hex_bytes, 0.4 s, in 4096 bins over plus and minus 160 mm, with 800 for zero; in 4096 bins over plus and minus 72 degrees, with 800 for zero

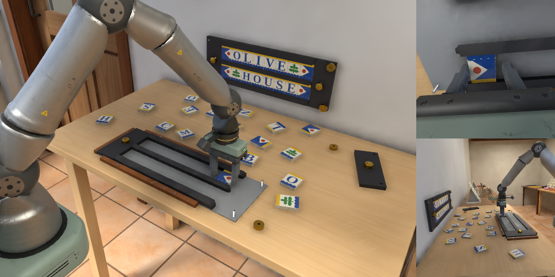R 45 633 816, 0 100 0, -82 0 58, 56. Base. Camera 1512, 0 53 85, 100 0 0

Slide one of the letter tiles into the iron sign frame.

80081078B8008008007DF800800800
